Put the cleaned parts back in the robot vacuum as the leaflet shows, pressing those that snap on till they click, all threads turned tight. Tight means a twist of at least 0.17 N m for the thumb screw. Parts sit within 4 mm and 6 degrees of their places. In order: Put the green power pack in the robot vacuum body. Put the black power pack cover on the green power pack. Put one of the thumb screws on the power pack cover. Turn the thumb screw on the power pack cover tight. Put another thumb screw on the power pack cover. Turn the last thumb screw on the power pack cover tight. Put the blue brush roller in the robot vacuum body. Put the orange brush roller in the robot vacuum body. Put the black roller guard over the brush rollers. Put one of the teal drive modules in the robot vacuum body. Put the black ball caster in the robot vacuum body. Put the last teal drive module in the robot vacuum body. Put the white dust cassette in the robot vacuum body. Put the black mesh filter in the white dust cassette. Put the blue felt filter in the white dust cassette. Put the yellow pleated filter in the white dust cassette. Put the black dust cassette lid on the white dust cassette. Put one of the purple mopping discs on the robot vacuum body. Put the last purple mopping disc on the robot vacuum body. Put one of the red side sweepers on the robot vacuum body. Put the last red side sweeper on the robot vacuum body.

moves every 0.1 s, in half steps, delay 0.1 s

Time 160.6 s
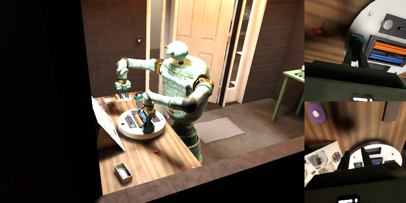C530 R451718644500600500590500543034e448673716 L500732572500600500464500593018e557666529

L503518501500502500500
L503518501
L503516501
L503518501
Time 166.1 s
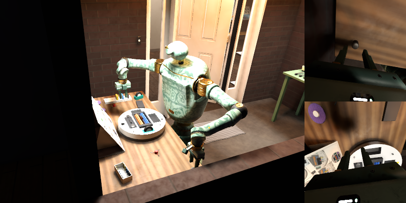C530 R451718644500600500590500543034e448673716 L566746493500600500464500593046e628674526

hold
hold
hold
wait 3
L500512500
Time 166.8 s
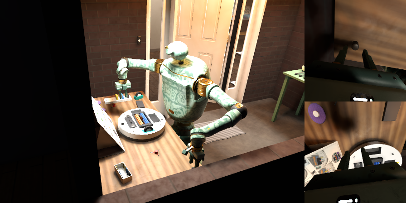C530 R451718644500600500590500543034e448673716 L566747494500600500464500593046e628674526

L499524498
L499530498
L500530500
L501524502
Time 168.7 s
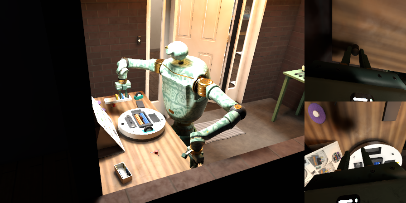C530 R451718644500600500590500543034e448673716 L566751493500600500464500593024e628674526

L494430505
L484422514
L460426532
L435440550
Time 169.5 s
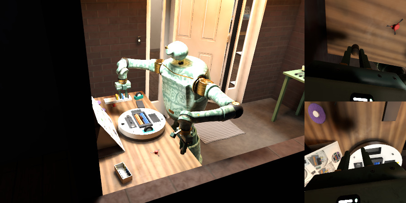C530 R451718644500600500590500543034e448673716 L545727509501600500464501593024e614669521

L405496575
L405496575
L405494575
L404494574
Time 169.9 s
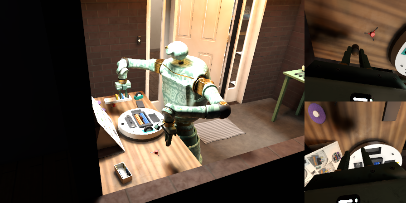C530 R451718644500600500590500543034e448673716 L524726525501600500464500593024e593667519

L404496574
L404496574
L407494575
L405494575
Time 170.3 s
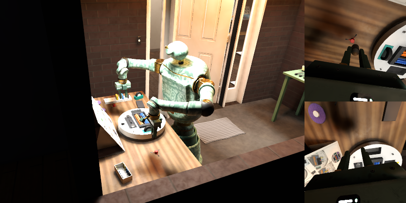C530 R451718644500600500590500543034e448673716 L503725540501600500464500593024e570665523

L406494573
L409494569
L423496558
L443498544
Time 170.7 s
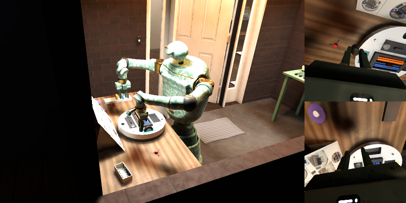C530 R451718644500600500590500543034e448673716 L484723556501600500464500593024e550664533

L469498523
L490500507
hold
hold
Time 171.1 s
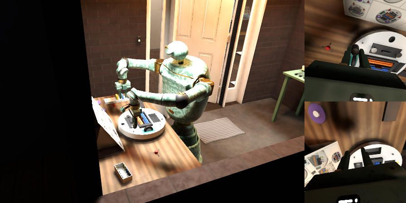C530 R451718644500600500590500543034e448673716 L478723560500600500464500593024e546664536

hold
B500503493
B500509479
B501517465
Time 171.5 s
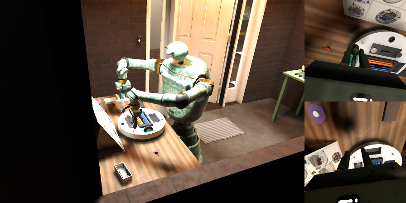C530 R451718645500600499591500541034e451673718 L477723561500600500466500594024e544664536

B501523452
B502527441
B502531432
B503533428
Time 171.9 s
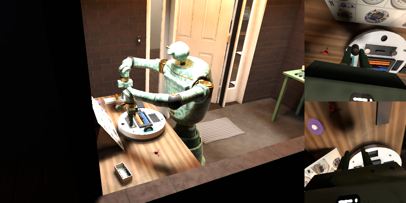C530 R456718656500600499596500527034e468673729 L468723569500600500481500598024e529664533

B503534427
B502534428
B502532433
B502527442
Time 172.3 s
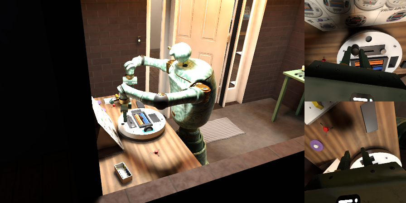C530 R465718669500600499600500506034e493673738 L459723581500600500502500600024e511664534

B501522453
B501516466
B501509481
hold
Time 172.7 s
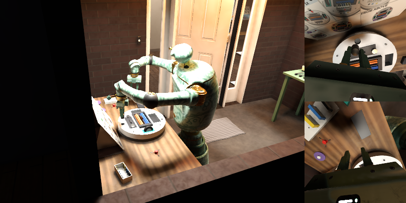C530 R472718676500600499600500493034e505673740 L454723589500600500515500599024e502664536

hold
hold
hold
hold
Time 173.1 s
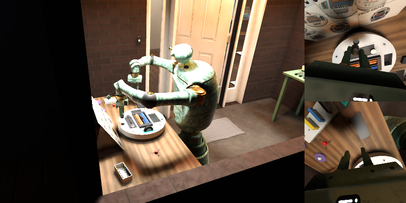C530 R472718676500600499600500493034e505673740 L454723590500600500515500599024e502664535

hold
L502518504
L503534507
L503544505
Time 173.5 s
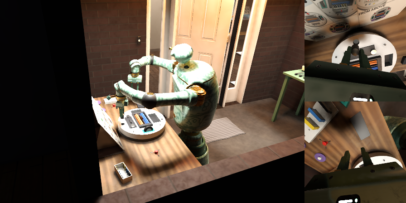C530 R472718676500600499600500493034e505673740 L454727591500600500515500599024e501666536

L501544502
L501538502
L501528502
hold
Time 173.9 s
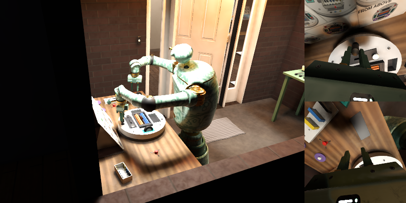C530 R472718676500600499600500493034e505673740 L454734591500600500515500599024e501671537

L502506499
hold
hold
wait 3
L500508500
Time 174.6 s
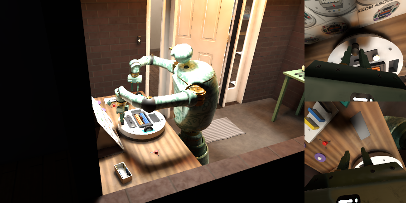C530 R472718676500600499600500493034e505673740 L454735591500600500515500599024e501671536

L501516502
L501520502
L502520499
L502520499
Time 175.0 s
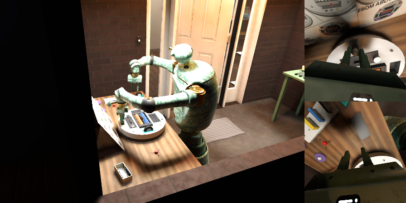C530 R472718676500600499600500493034e505673740 L454738591500600500515500599024e501673537

L502520499503500501500
L500518500
L500514500
L500508500
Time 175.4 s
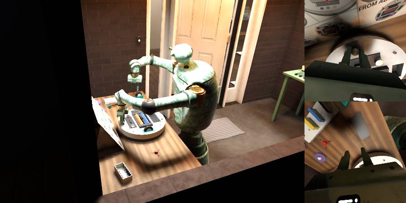C530 R472718676500600499600500493034e505673740 L454741591500600501515499599024e501675537

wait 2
L502512499
L502518499
L500522500
L500526500
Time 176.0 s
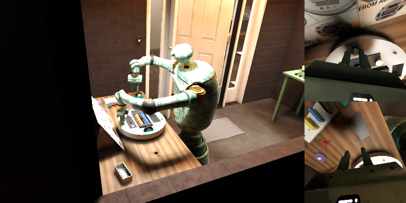C530 R472718676500600499600500493034e505673740 L454742591499600501515499599024e501676537

L500526500
L500524500
L500512500
L500500500
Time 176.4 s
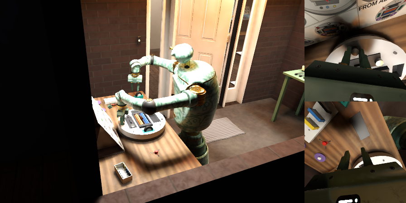C530 R472718676500600499600500493034e505674740 L454742591499600501515499599024e501675537

L500496500
hold
hold
hold
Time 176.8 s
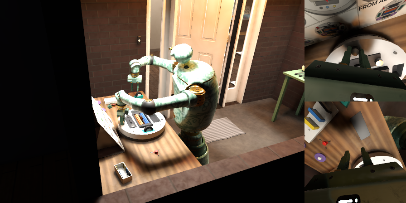C530 R472718676500600499600500493034e505673740 L454742591500600501515499599024e501675536

L500496500500500500514
hold
hold
hold
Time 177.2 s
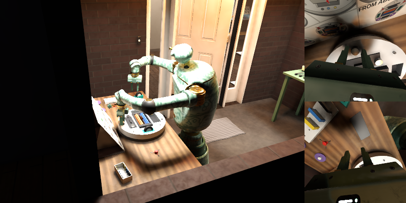C530 R472718676500600499600500493034e505673740 L454741591500600501515499599038e501675537

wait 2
R504508522500510500508 L502484499
R507518548500522500500 L504462498
R512526574500536500500 L512444488
R515532594500546500500 L525438473500504500500
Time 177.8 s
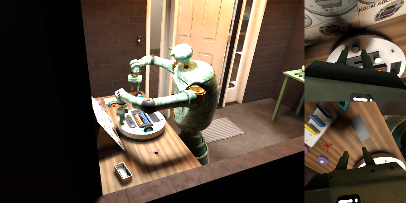C530 R473721683500600499598500482042e512675746 L454735591500600501515499599038e502670535

R517538607500550500500 L546444443500506500500
R517540611500550500500 L565458421499508498500
R517542607502550499500 L574470408499508498500
R514544597502550499500 L579478404499510498500
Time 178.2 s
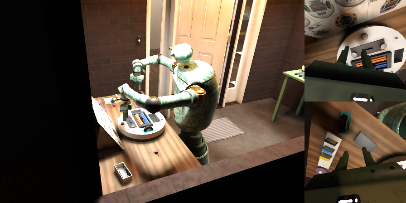C530 R476729705500600499585499447042e530675757 L465724578499600501520499598038e512664518

R511546575502548499500 L579480404499510498500
R509546551501542502500 L577482409499508498500
R505542529501528502500 L565486421499508498500
R503534512500514500500 L552490441498506496500
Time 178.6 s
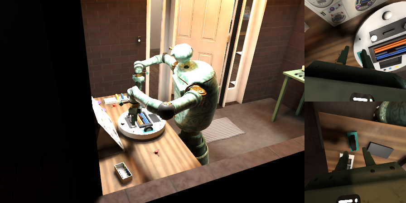C530 R477738720500600499563500422042e538675760 L481720558499600501526500597038e530663500

R501520502 L529496467
R500510500
hold
L502502499
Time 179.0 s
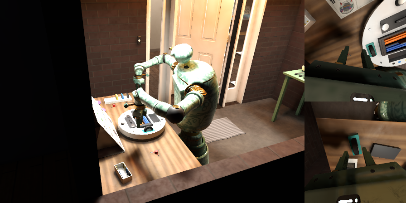C530 R478742721500600499560499420042e538675759 L486719552500600500528500596038e534663498

hold
hold
hold
R499518498
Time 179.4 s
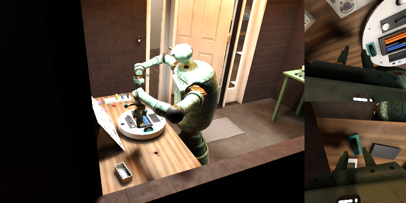C530 R478742721500600499560500420042e538675759 L486719552500600500528500596038e534663498

R498534496
R498544496
R501542497
R502534499
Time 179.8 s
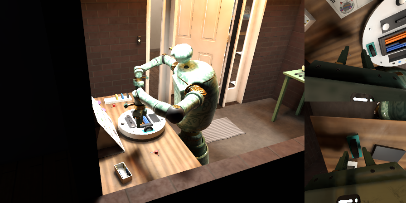C530 R477750720500600499560499420042e536677759 L486719552500600500528500596038e534663498

R501524502
R500514500
R502506499
hold
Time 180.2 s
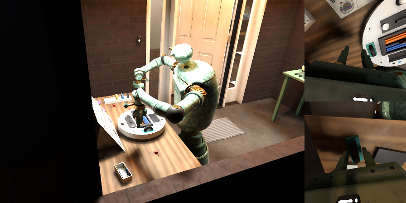C530 R477753720500600500560500420042e536678758 L486719552500600500528500596038e534663498

hold
R500502500502500499460
R500502500502500499460
R500502500500500500463
hold
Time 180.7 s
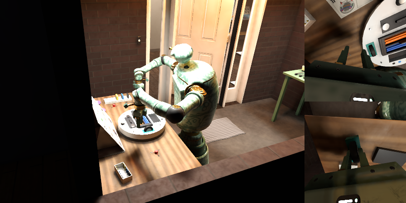C530 R477753720500600500560500420017e535678758 L486719552500600500528500596038e534663498

hold
hold
R500488500
R500472500
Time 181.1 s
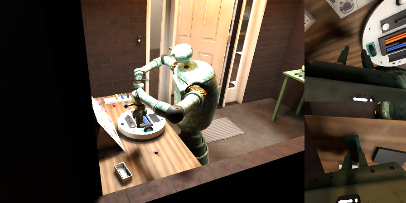C530 R477752720500600500560500420018e535678758 L486719552500600500528500596038e534663498

R502456499
R502446499500494500500
R500436500500476500500
R502430499500456500500
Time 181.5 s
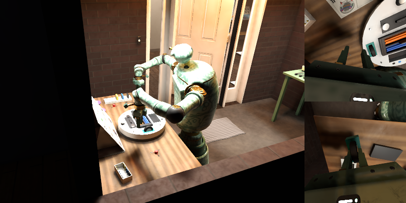C530 R477740720500600500566500425018e537675759 L486719552500600500528500596038e534663498

R501422488500438500500
R500418476502428499500
R499430450502424499500
R499448423500422500500e450494483
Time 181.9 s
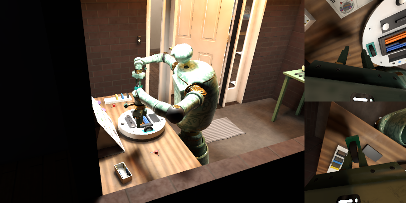C530 R477724714500600500594500467018e535674758 L486719552500600500528500596038e534663498

R498470406500422500500
R499486399500424500500
R500496396500424500500
R500498396500424500500
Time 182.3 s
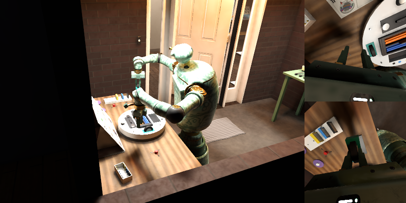C530 R477719693500600500597500524018e520674751 L486719552500600500528500596038e534663498

R499500399500424500500
R499500399500424500500
R500498396498424501500
R500498396497424499500
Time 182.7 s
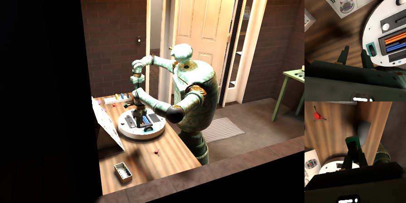C530 R477719672500600501569499573018e503674738 L486719552500600500528500596038e534663498

R498500397500426500500
R500500396500426500500
R499502399498424501500
R499508403498424501500
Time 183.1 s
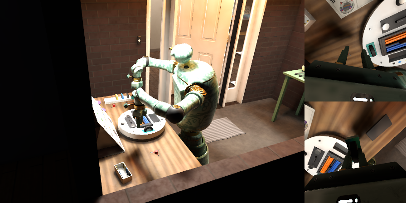C530 R477719649500600501519499598018e490671720 L486719552500600500528500596038e534663498

R500520416498426501500
R500532434498430501500
R500544462498448501500
R500550487498468501500
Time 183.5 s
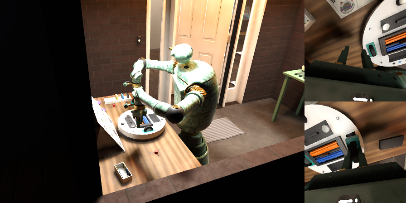C530 R477725635500600501469499595018e485672707 L486719552500600500528500596038e534663498

R500544500
R501532502
R500518500500500500500
R500508500
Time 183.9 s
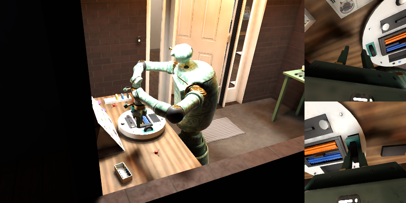C530 R477732635500600500464500593018e485676707 L486719552500600500528500596038e534663498

hold
hold
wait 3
R501508502501500497500
R500516504
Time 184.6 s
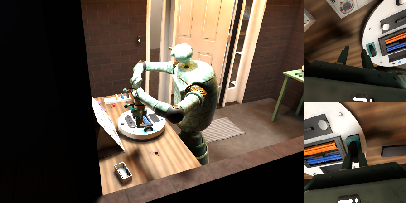C530 R477732635500600500464500593018e485676707 L486719552500600500528500596038e534663498

R500518504
R501516502
R502516499
R502518499
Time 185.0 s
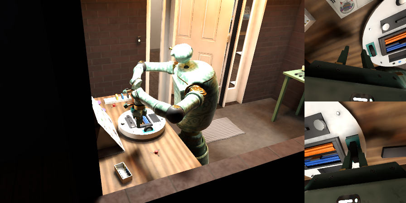C530 R477736636501600501464500593018e485678707 L486719552500600500528500596038e534663498

hold
R501506502
R503502501
hold
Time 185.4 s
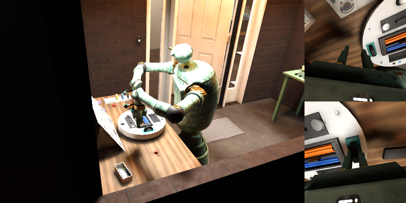C530 R477738636501600500464500593018e485679707 L486719552500600500528500596038e534663498

R503504501
R501514502
R501528502
R501534502
R503530501
